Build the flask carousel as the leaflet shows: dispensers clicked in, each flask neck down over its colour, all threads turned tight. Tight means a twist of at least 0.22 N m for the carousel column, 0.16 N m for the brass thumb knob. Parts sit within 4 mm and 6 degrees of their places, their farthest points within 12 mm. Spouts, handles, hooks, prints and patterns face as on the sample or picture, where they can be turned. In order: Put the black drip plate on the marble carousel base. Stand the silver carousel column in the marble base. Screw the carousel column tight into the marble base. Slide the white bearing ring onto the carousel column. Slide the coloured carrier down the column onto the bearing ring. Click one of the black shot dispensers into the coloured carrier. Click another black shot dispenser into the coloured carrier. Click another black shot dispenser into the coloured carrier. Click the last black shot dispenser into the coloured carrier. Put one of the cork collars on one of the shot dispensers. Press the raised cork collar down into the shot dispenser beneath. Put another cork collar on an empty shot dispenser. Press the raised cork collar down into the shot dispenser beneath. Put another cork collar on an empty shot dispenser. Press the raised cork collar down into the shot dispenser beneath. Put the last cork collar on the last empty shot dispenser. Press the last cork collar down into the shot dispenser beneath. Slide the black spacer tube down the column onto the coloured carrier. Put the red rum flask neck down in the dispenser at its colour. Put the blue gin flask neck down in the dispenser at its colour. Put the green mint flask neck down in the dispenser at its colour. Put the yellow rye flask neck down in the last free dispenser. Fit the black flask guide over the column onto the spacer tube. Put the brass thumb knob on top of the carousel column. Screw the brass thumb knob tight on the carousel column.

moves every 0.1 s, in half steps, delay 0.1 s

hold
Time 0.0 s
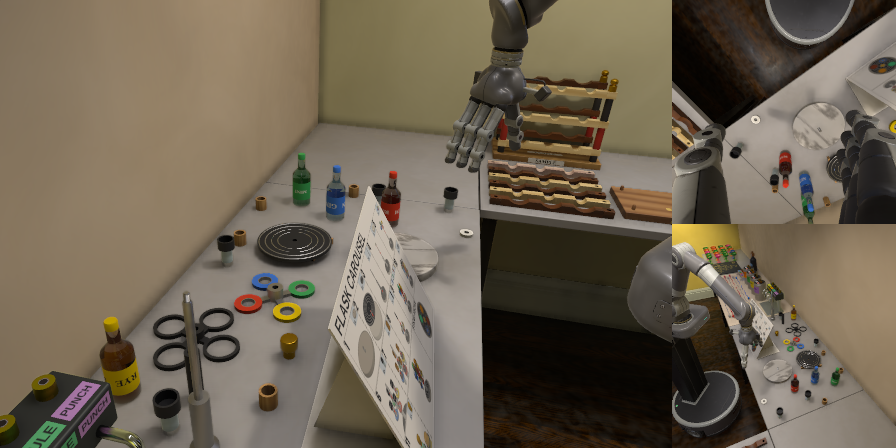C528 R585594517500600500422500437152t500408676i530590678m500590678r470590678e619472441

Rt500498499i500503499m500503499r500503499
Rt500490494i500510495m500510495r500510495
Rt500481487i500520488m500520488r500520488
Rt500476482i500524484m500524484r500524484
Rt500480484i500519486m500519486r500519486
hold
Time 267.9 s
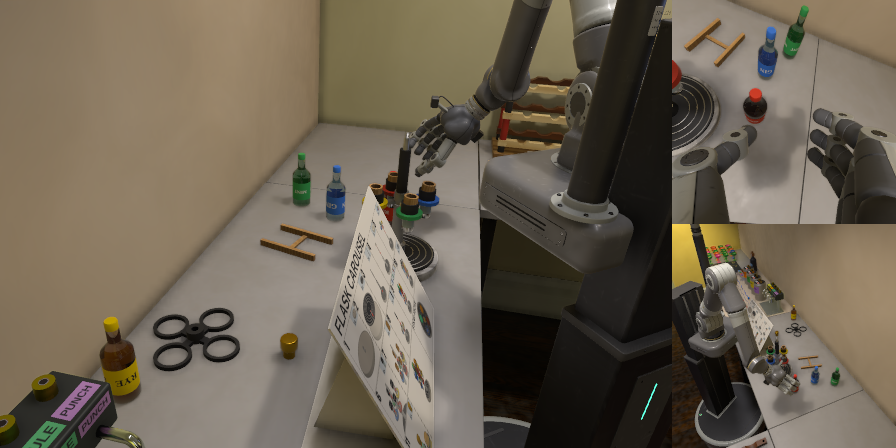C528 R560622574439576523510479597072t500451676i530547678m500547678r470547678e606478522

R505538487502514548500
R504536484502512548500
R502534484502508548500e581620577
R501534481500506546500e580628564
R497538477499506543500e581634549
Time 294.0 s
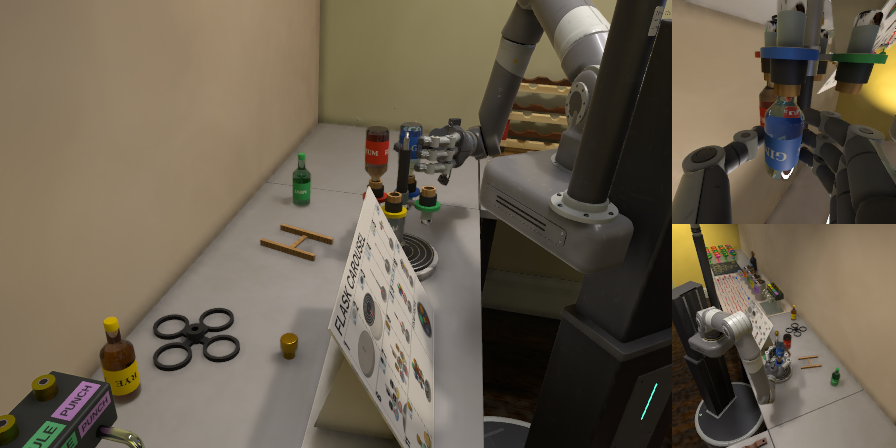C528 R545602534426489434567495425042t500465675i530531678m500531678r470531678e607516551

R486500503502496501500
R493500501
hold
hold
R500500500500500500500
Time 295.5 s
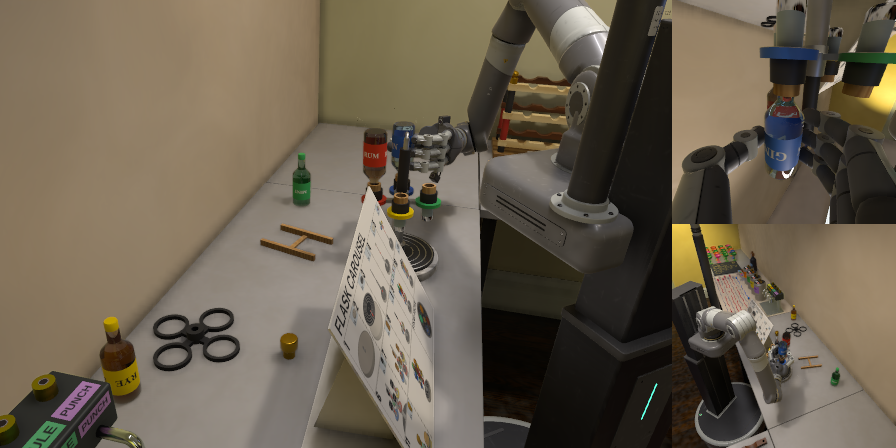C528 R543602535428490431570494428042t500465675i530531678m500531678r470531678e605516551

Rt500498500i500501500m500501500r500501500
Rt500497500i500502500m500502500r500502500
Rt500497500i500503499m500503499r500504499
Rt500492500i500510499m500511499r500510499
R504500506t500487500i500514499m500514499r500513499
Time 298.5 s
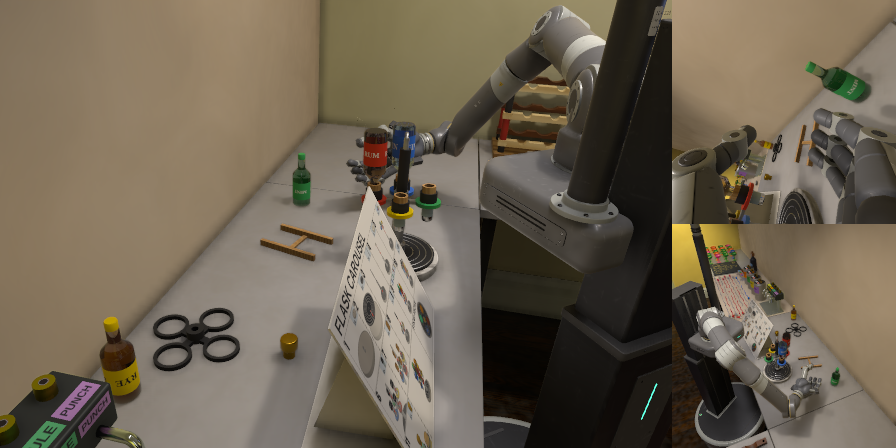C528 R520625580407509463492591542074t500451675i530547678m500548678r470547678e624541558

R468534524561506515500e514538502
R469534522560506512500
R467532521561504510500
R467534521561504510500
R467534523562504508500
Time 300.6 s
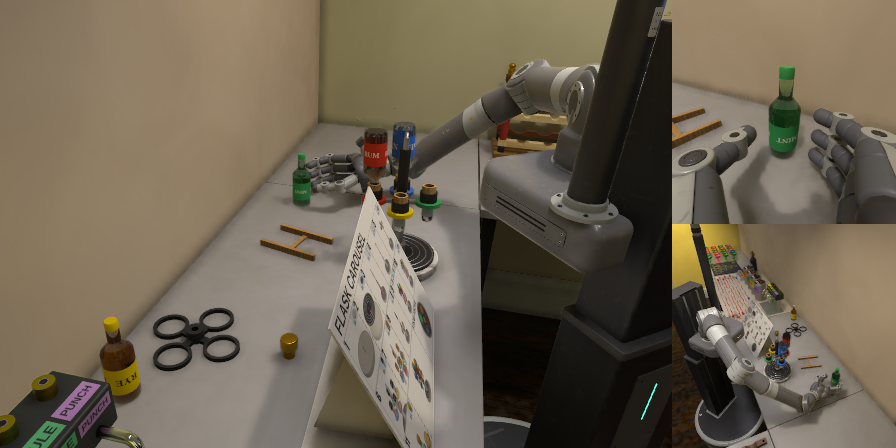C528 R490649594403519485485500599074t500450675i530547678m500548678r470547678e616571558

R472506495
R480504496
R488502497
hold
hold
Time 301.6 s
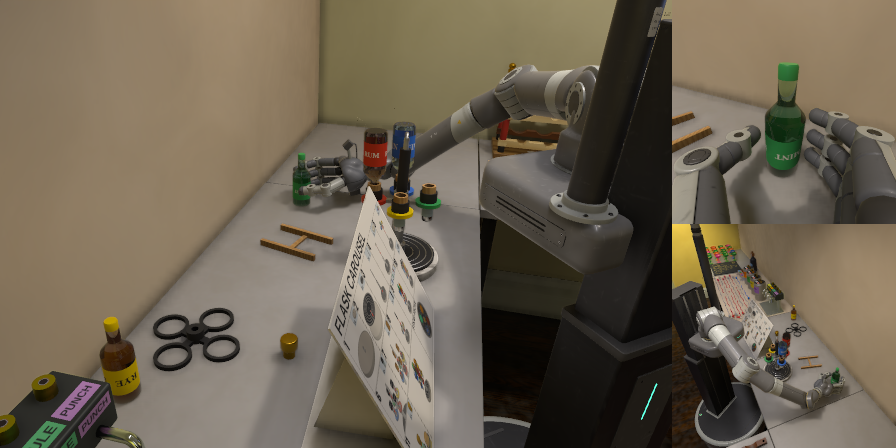C528 R483650593403519485485500599054t500460675i530537678m500538678r470538678e610573558

R500500500t500511500i500488500m500488500r500488500
Rt500507501i500488500m500488500r500488500
Rt500507498i500497499m500497499r500497499
Rt500526491i500490496m500490496r500490496
Rt500542482i500482493m500483493r500482493
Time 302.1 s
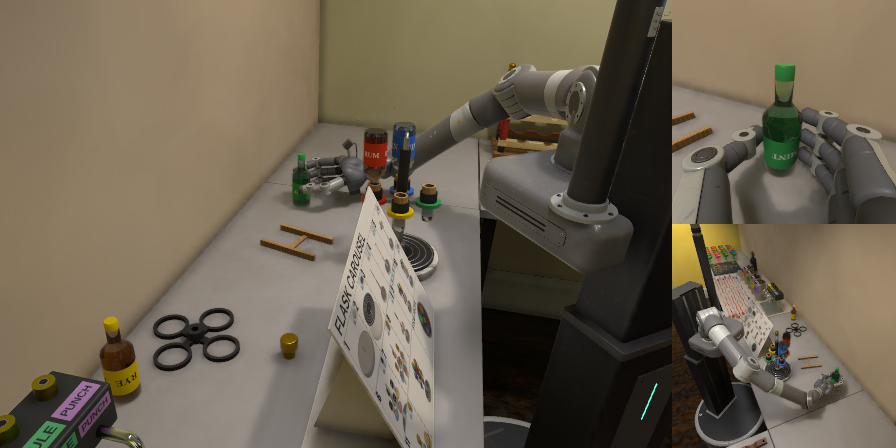C528 R483650593403519485484500599044t500463677i530530679m500531679r470531679e610573558

Rt500544479i500478492m500478492r500478492
R502494501t500544480i500476492m500476493r500476493
R502482501t500543480r500476492
R502462501
R506446502m500476492
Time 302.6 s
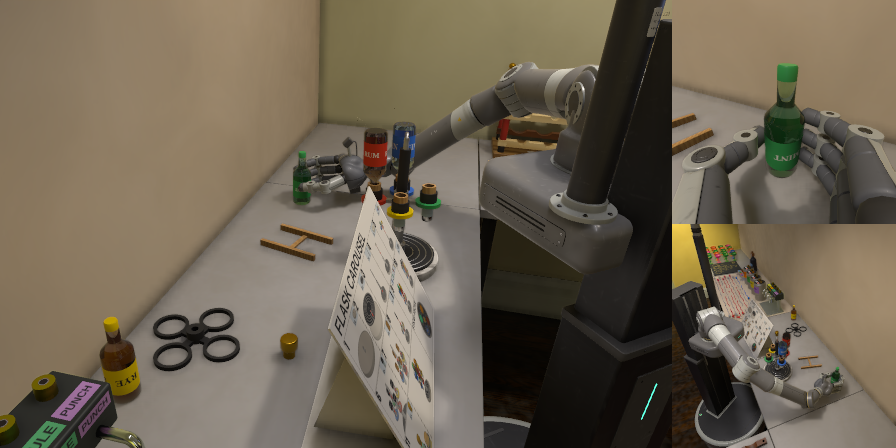C528 R483648593403519485484500599042t500466675i530531678m500531678r470532678e611572558

R520432508491500501500
R543422516478502500500
R565422521464502498500
R577432519451502497500
R581442519442502498500
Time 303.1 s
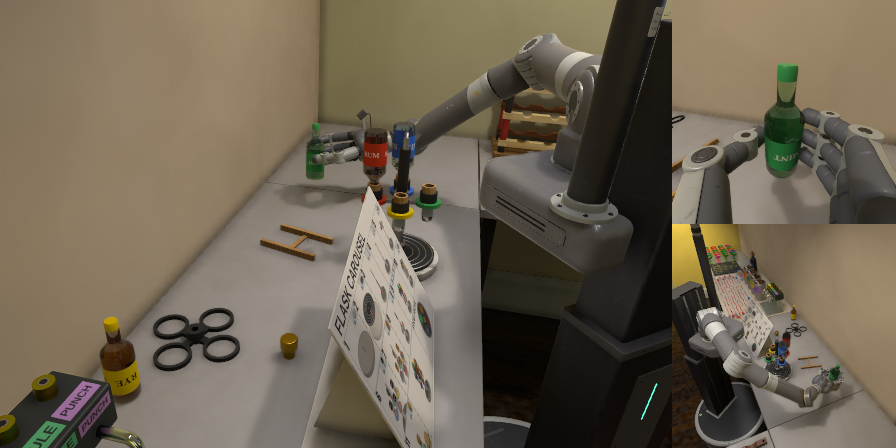C528 R494629596403517483487521597042t500466675i530531678m500531678r470532678e619556559

R583448515439500496500
R584452507437500495500
R584452502437500495500
R582452495438498494500
R581452488436496493500
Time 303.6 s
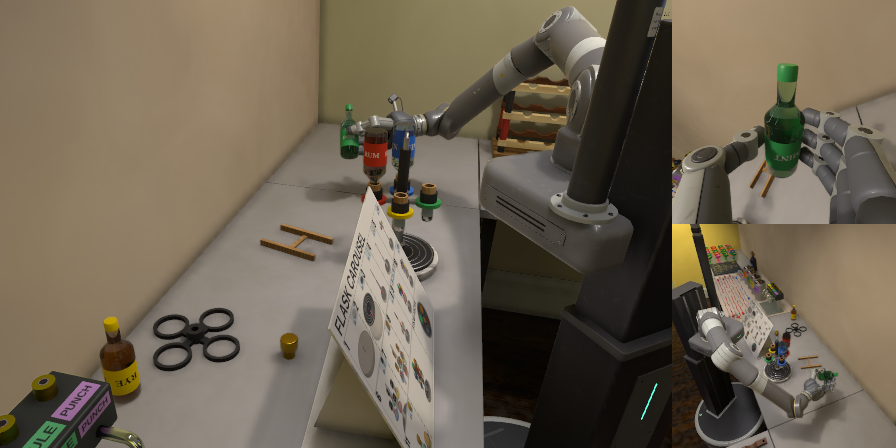C528 R519613598403510476491576565042t500466675i530531678m500531678r470532678e630539557

R579450481436496493500
R576448473438496492500
R573448465439494490500
R568448457439492490500
R560448449437492489500
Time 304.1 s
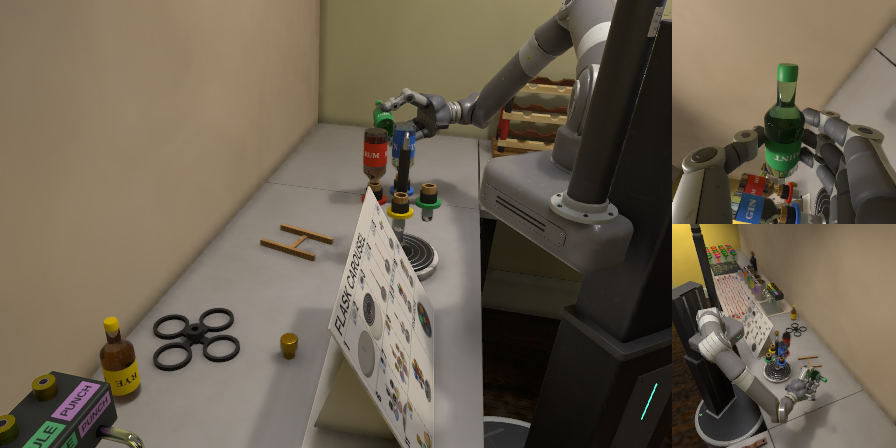C528 R538601591405503470498599517042t500466675i530531678m500531678r470532678e636528553

R556448443437492489500
R550448436440490488500
R544450430439488485500
R535452426439488485500
R530454422441488486500
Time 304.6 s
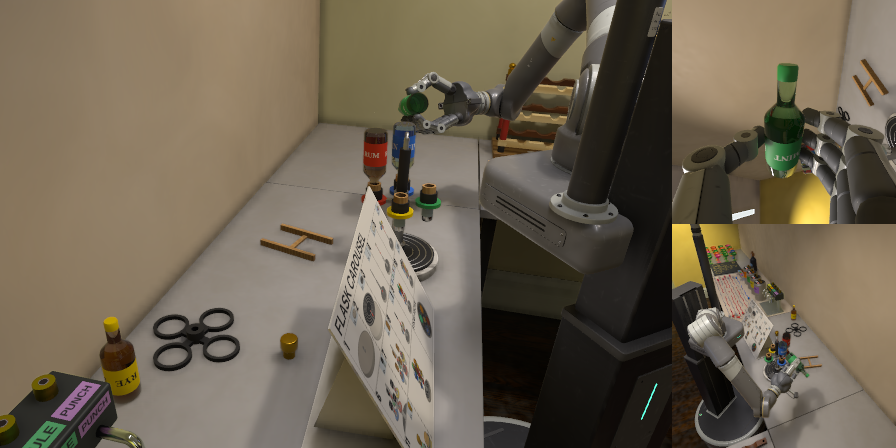C528 R553585572407495464513588455042t500466675i530531678m500531678r470532678e639508544

R525456419441486486500
R520458415439486485500
R513464412440484484500
R507468410442482482500
R504472406442482482500
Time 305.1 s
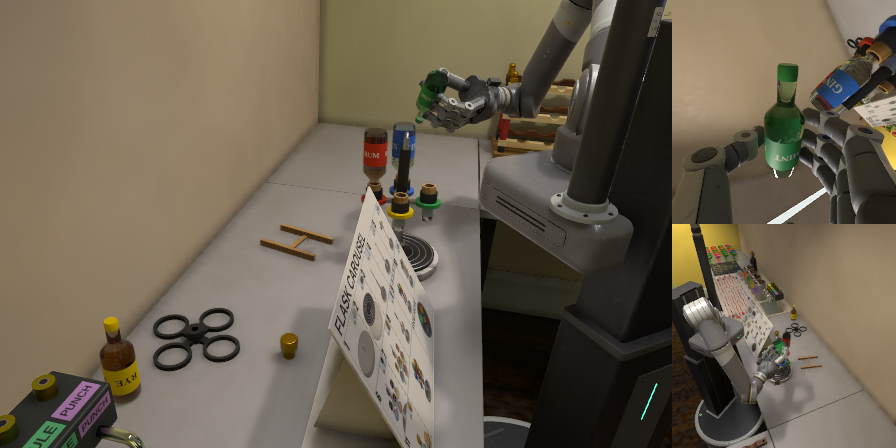C528 R558575551410488459530552420042t500466675i530531678m500531678r470532678e637497537

R501480403443482481500
R497494399449482483500e483484493
R491512397458484487500
R490534409470488490500
R490558435483492493500
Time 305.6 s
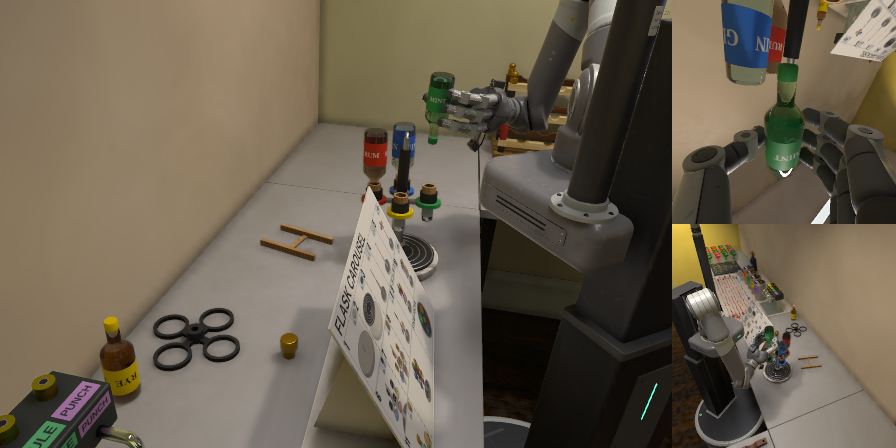C528 R557575521413481454547503412042t500466675i530531678m500531678r470532678e630492535

R494566463
R498560484
R500546496
R499534497
R500520500
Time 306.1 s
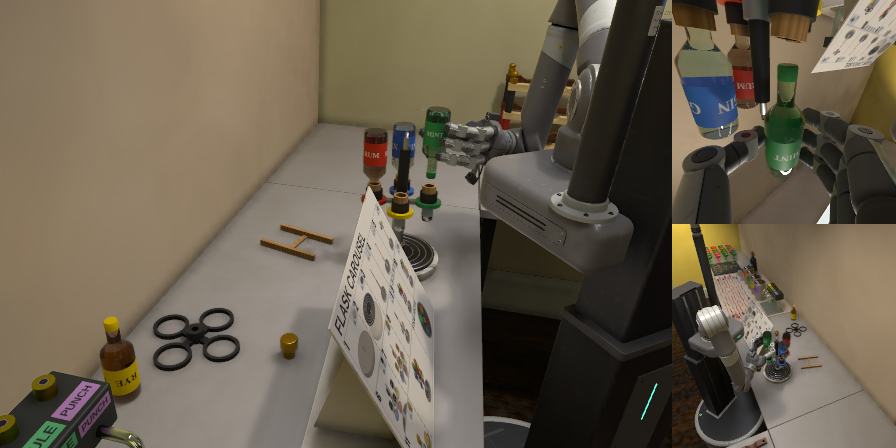C528 R556590516414480453548500412042t500466675i530531678m500531678r470532678e630506545

R500508500
hold
hold
hold
R499504502496500498500t500541482m500477493
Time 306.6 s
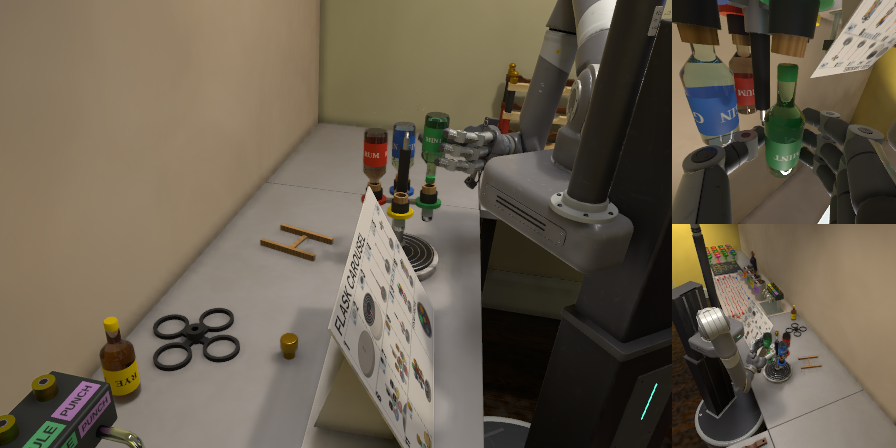C528 R556591516414481452548500413042t500466675i530531678m500531678r470532678e629507546

R498508504t500540483i500477493r500477493
R498508504498500499500t500539484m500478493
R500508500t500538484i500478493r500478493
R501510498
R503510499501500503500m500479493
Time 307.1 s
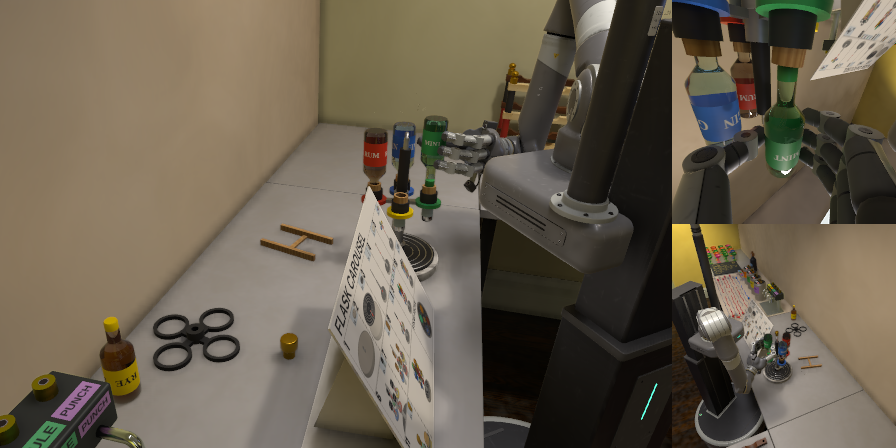C528 R556594517414481453548498413042t500466675i530531678m500531678r470532678e629509547

R505510498502500505500
R508512497502500505500
R506514496502500505500t500537485m500479494
R503516497502500505500
R503518499
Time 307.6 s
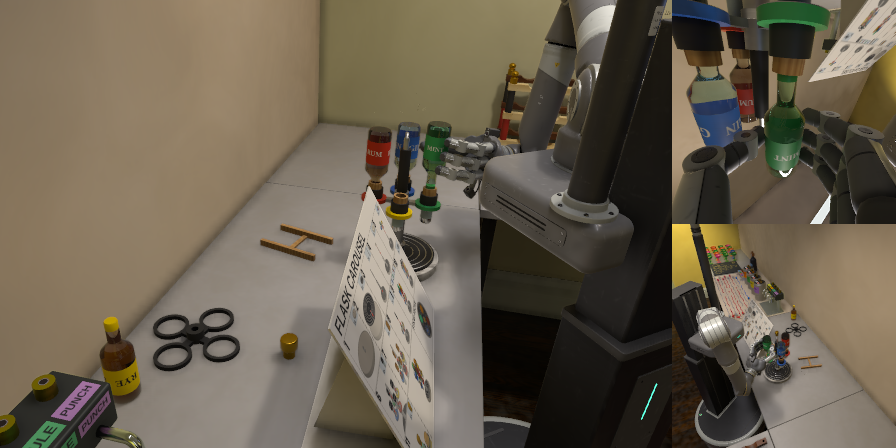C528 R558596516415477453548502413042t500466675i530531678m500531678r470532678e631514549

R502520501502500501500
R499520502
R499520502
R499522502
R499520502
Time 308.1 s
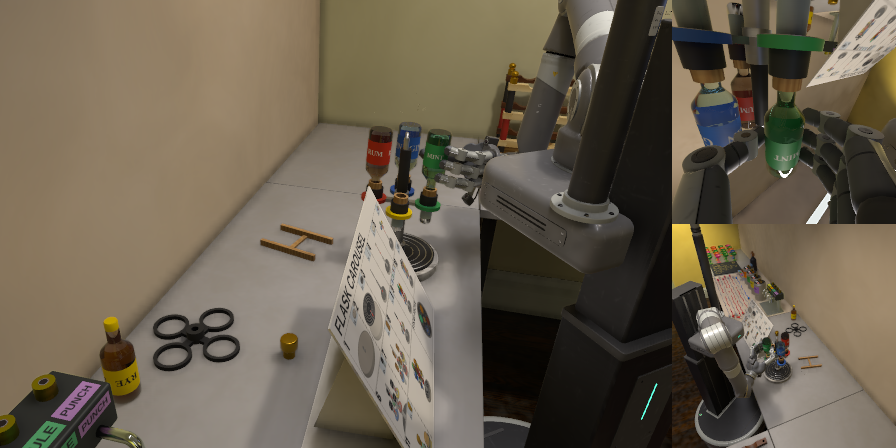C528 R558601516415476452549502413042t500466675i530531678m500531678r470532678e632520552

R499518502
R499516502
hold
R499512502501500498500i500479494r500479494
R498508504499500497500
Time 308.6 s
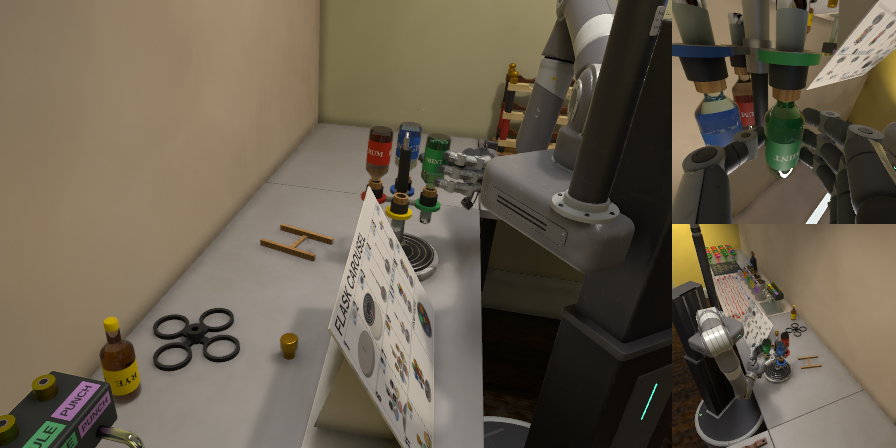C528 R558603516415476453548502413042t500466675i530531678m500531678r470532678e632522552

R498502506498500495500
R495498507497500492500
R495496507494500493500
hold
hold
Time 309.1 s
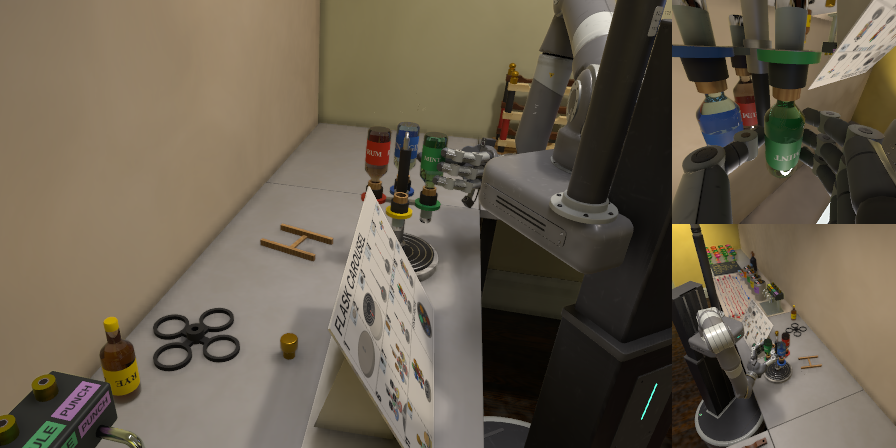C528 R557602517414478453549497413042t500466675i530531678m500531678r470532678e630520552

hold
R500500506501498498500
R499498513501494498500
R499498523501488498500
R495500533501484498500
R489500541501482498500
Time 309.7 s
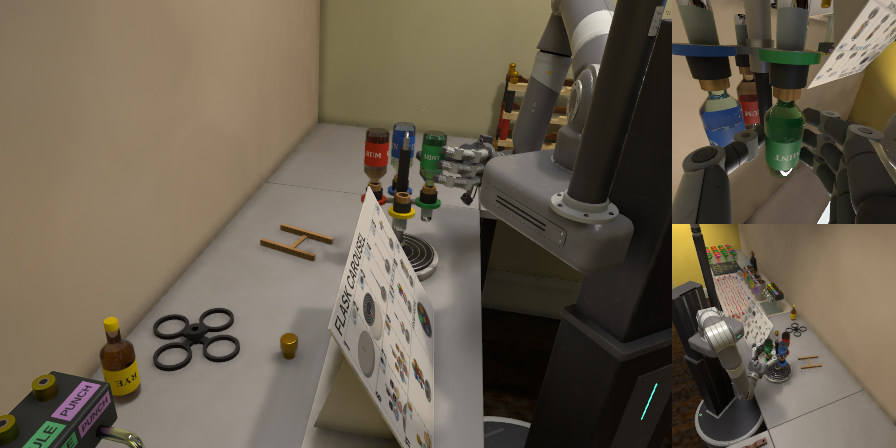C528 R557602520418479448554496416042t500466675i530531679m500532678r470532678e627519552

R485500541501480498500
R478500538501480498500
R475500535503480499500
R471500529503480499500
R466502525503480499500e473520508
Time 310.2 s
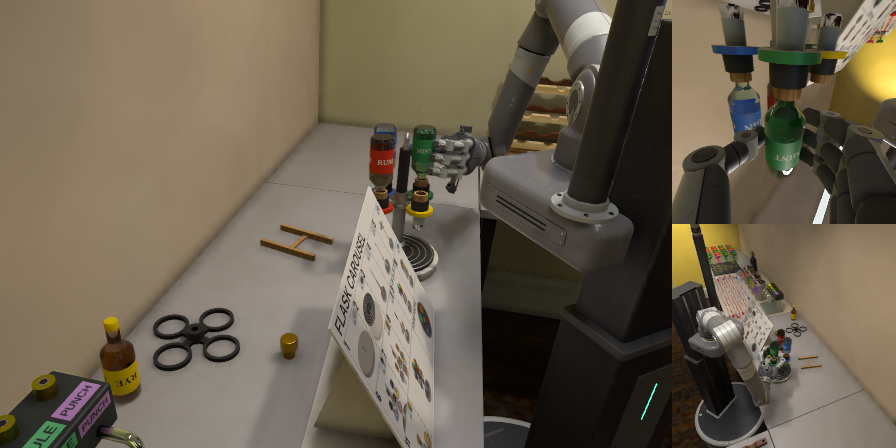C528 R552602529428480433569495428042t500466675i530531679m500532678r470532678e620521553

R463500521503480499500
R461500516502480501500
R459500509502480501500
R463500506504484502500
R473500502502490501500
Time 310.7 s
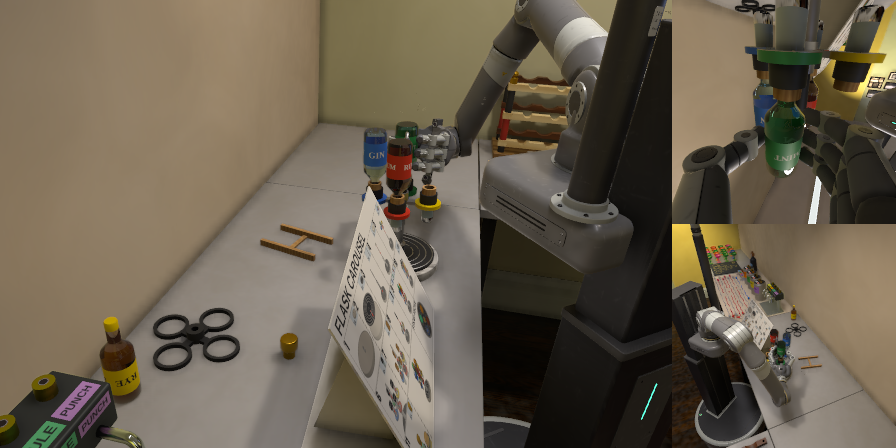C528 R543602534443482419582495443042t500466675i530531678m500532678r470532678e611526555

R485500500502494501500
R494502500
hold
hold
hold
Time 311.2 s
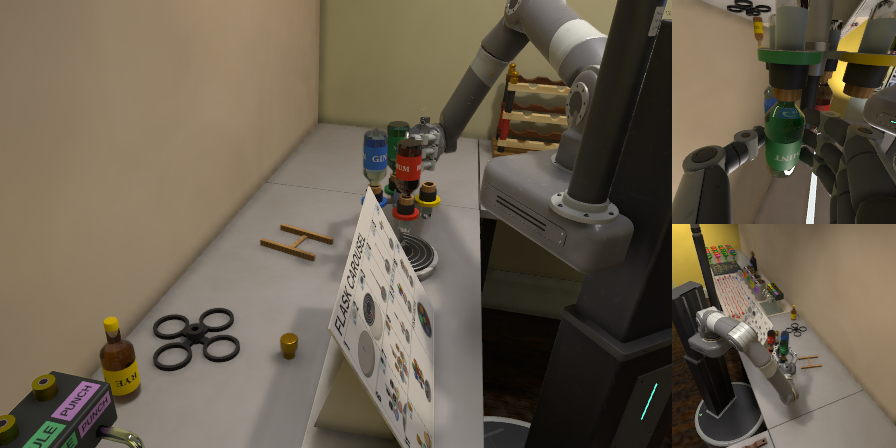C528 R539602534449483416586496449042t500466675i530531678m500532678r470532678e607528556

R500500500500500500500
hold
hold
hold
R500498500500500500500
hold
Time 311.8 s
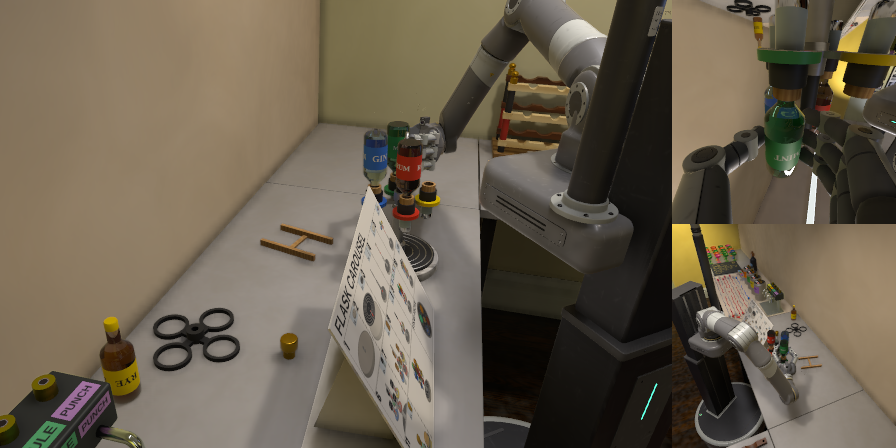C528 R539602534449483416586496449042t500466675i530531678m500532678r470532678e607528556

hold
R500500500
R500502500t500527491i500484495m500485496r500485496
Rt500508498i500495499m500496499r500496499
R500502500501500503500t500499500i500501500m500501500r500501500
Rt500498500i500502500m500502500r500502500
Rt500497500i500503500m500503500r500503500
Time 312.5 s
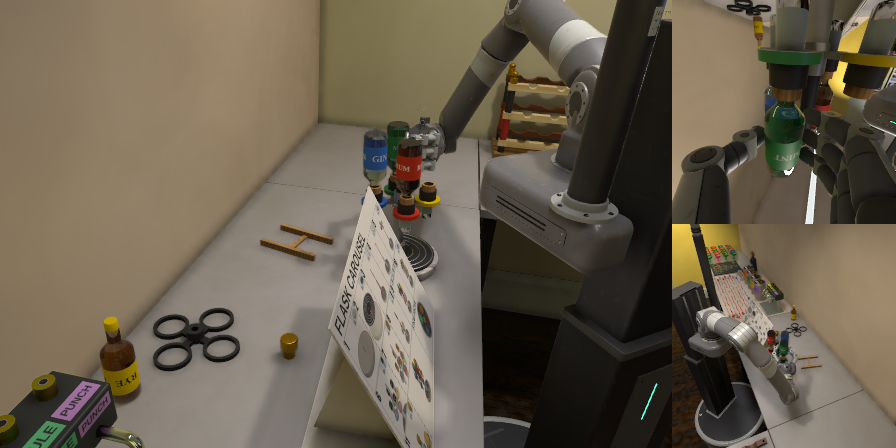C528 R539602534449483416586497449046t500464675i530533679m500533678r470533678e607528556

Rt500496500i500505500m500505500r500505500
R501500503t500486500i500514499m500513500r500513500
R506500511t500488501m500512500r500512500
R514500523
R523500538
R530498547i500501500
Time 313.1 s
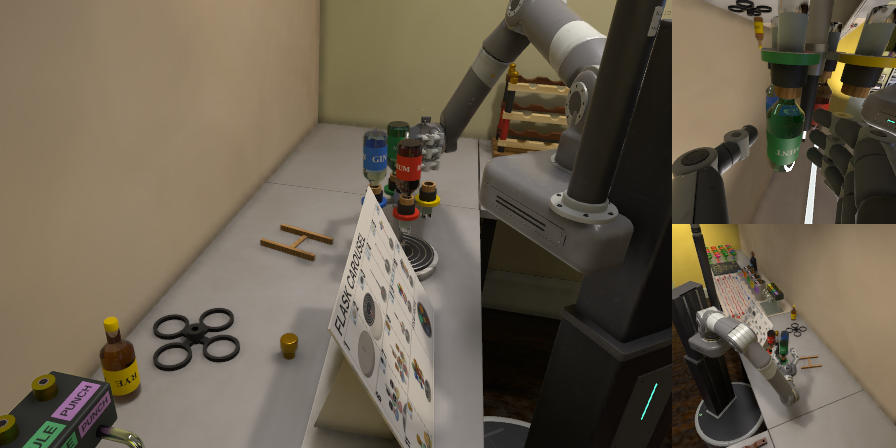C528 R541602538449483416586497449072t500451676i530547678m500547678r470547678e610530556

R533490551
R533478546
R530454528
R524430504
R514414471
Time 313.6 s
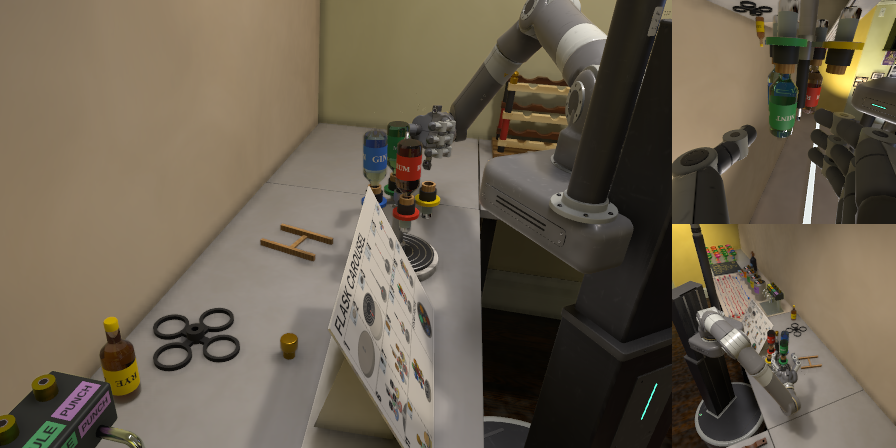C528 R550594549449483416586497449073t500450676i530548678m500547678r470547678e618526555

R501408446
R491410429498496499500
R486414420500494500500
R479422415499490502500
R477426410499488502500e483430452
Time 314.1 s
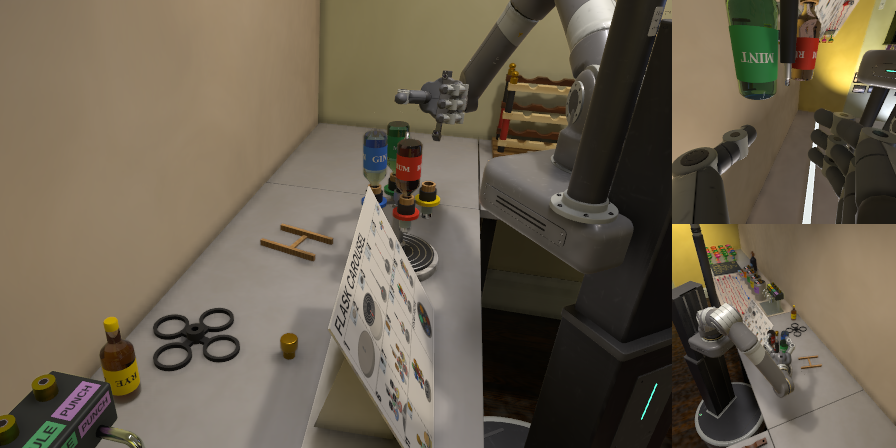C528 R549570531451484415587496450073t500450676i530548678m500547678r470547678e616499542

R473432409499488502500
R469434407498488499500
R466440404498488499500
R465446403499490502500
R463450402499490502500
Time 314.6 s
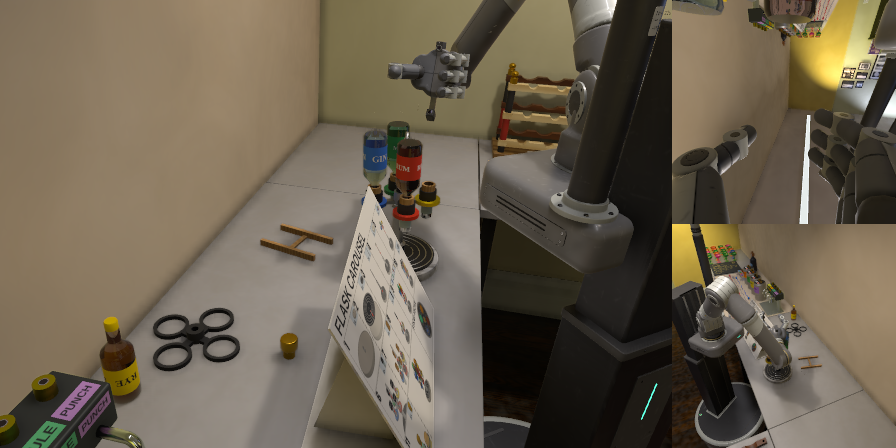C528 R540552505460483410592496460073t500450676i530548678m500547678r470547678e608481526

R461452401500490500500
R457458400500488500500
R456464397500488500500
R454472398500490500500
R449480399500490500500
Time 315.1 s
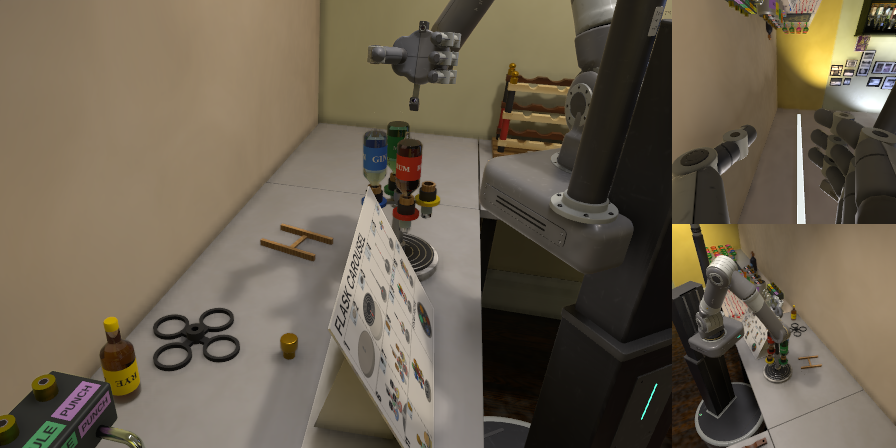C528 R530541480469483407595496469073t500450676i530548678m500547678r470547678e599472512

R445490397500490500500
R443498398500492500500
R441508402500492500500
R442516406500494500500
R446520417500496500500
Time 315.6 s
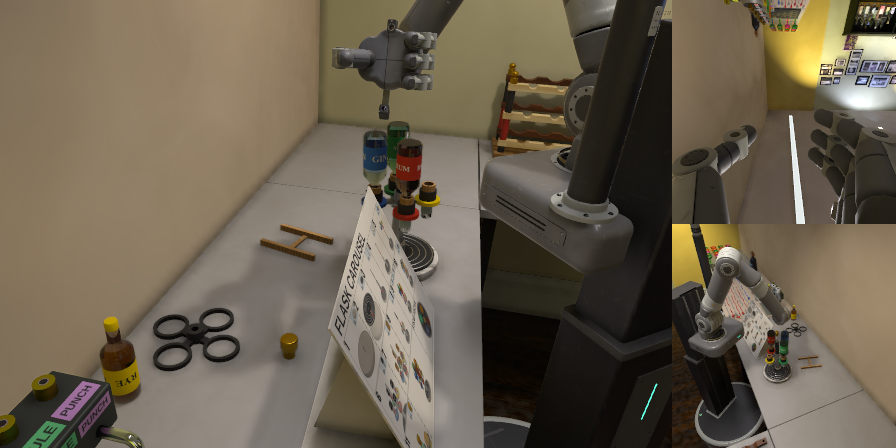C528 R514539448480482404598497480073t500450676i530548678m500547678r470547678e582471502

R457518432
R472508454
R487502473
R496500490
hold
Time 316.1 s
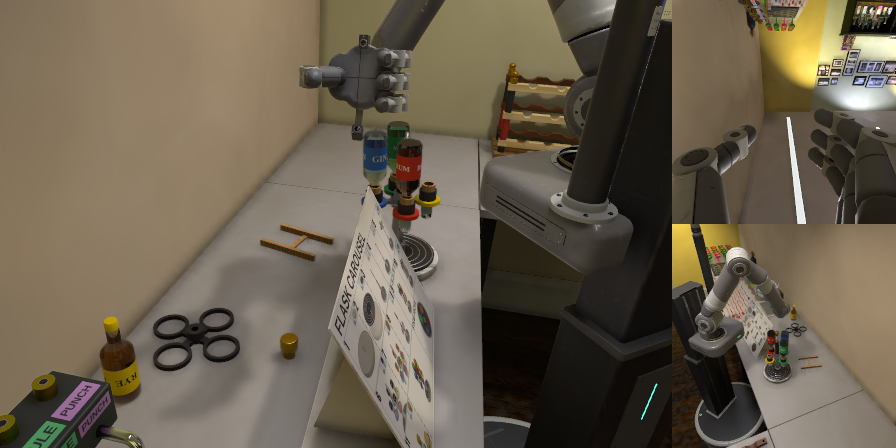C528 R506542434481482403598497481073t500450676i530548678m500547678r470547678e575473499

hold
hold
R500500500
hold
B495500500
B483500500
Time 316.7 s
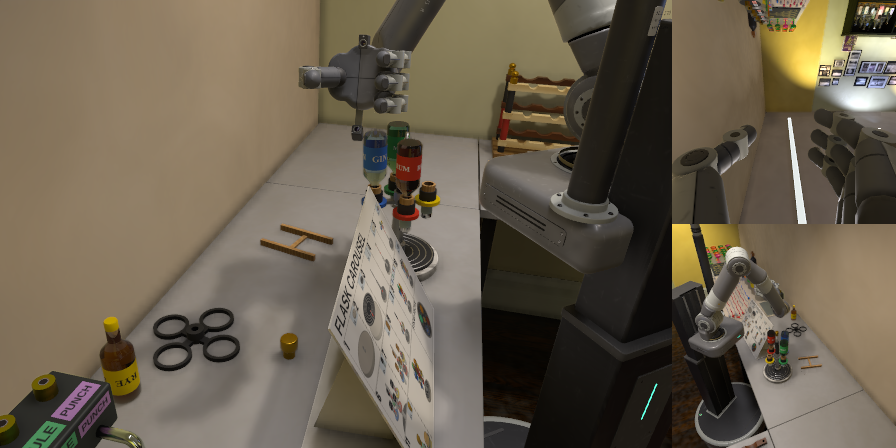C528 R506542434481482404598497481073t500450676i530548678m500547678r470547678e576473498

B471500500
B468500500
B478500500
hold
hold
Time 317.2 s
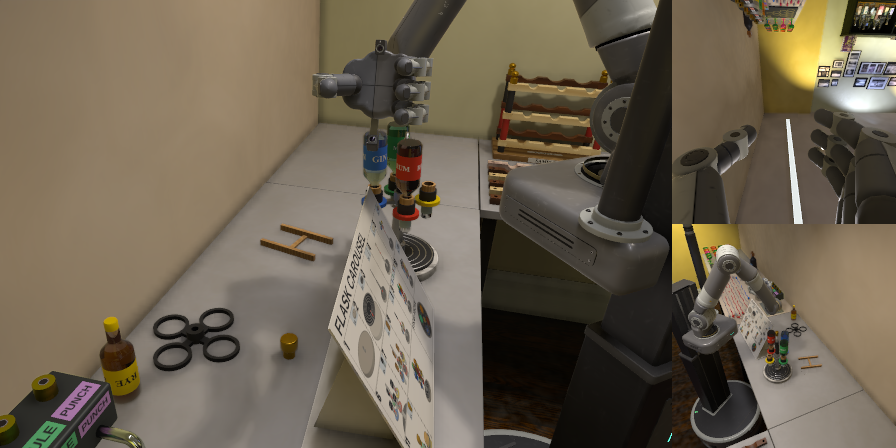C528 R511542421481483403598497481073t500450676i530548678m500547678r470547678e581473487

hold
hold
hold
hold
hold
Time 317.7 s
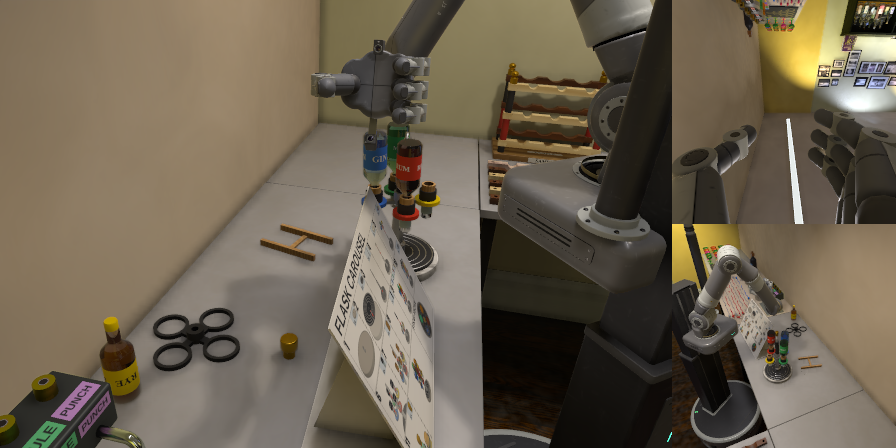C528 R511542423481482403598497481073t500450676i530548678m500547678r470547678e581473488

hold
R493504491
R484508482501502503500
R467516471503504508500
R453524461508506516500
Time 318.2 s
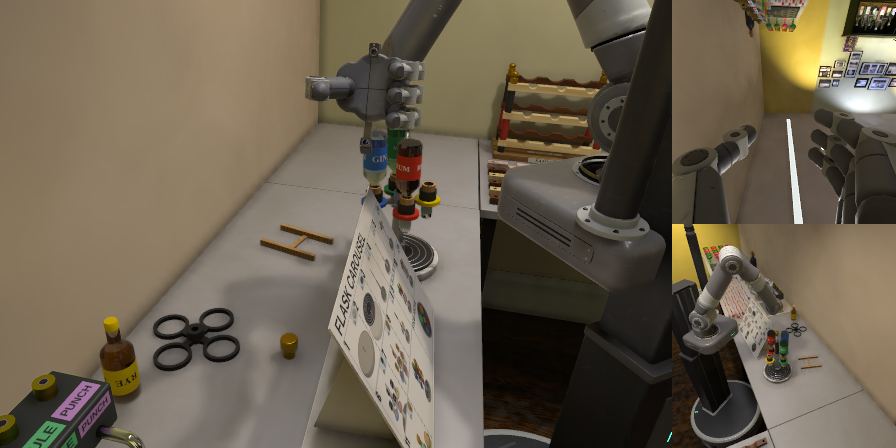C528 R508543420480483404598499480073t500450676i530548678m500547678r470547678e579474488

R444536462514512530500
R441544469520518541500
R445548477523520549500
R448550480526520552500
R450552486530520552500
